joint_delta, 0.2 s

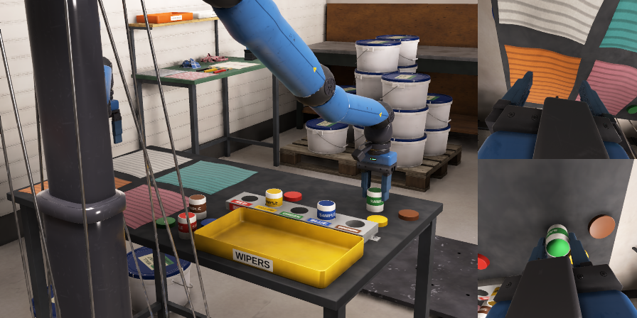R joints 6 43 30 0 -74 -7, 645 -279 897, 0 0 -100, 1 -100 0, 45. L joints 45 21 87 0 -108 -45, 420 550 997, 0 0 -100, 0 -100 0, 94. Torso joints 821. Base. Camera -801 -908 1485, 76 58 -30, 60 -80 -3

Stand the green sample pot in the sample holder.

R500481559500460500490 L500500501500500500500 B500500500
